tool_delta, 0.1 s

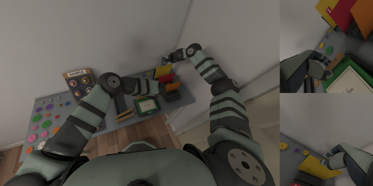R 166 504 570, -21 98 5, -9 -7 99, 0, tips 13 34 104, 15 43 105, 5 38 52, -8 36 47. L 49 618 372, -2 100 -1, 31 -1 -95, 18, tips 12 -23 105, 20 -54 106, 5 -54 106, -9 -34 51. Base. Head -6 57. Camera 684, 0 84 54, 100 0 0

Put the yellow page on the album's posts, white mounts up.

R500500500t502510496i501490496m500500500r500500500 L500500505500500500485t500496499i500502499m500502499r500500500
